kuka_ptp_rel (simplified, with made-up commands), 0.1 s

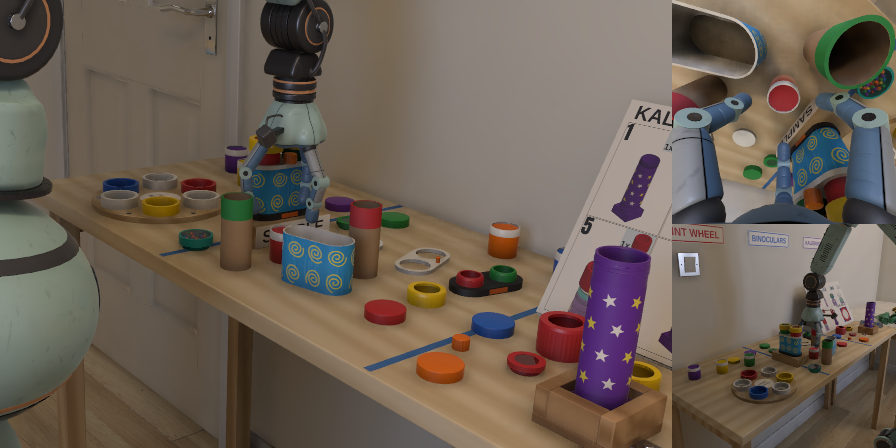R joints -5 30 116 -1 25 -80, 415 40 80, 1 0 -100, 7 100 1, 81, tips 0 -49 146, 42 24 147, -42 24 147. Torso joints 261. Base. Camera -410 -906 451, 66 68 -30, 73 -68 6

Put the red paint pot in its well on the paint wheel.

PTP_REL {A1 0.02, A2 0.74, A3 -0.15, A4 -0.03, A5 -0.57, A6 0.02}
GRIP(74.5)
SET_thumb({thumb_x 0.0, thumb_y 3.7, thumb_z 0.0})
SET_index({index_x -2.4, index_y -1.6, index_z 0.0})
SET_middle({middle_x 2.4, middle_y -1.6, middle_z 0.0})
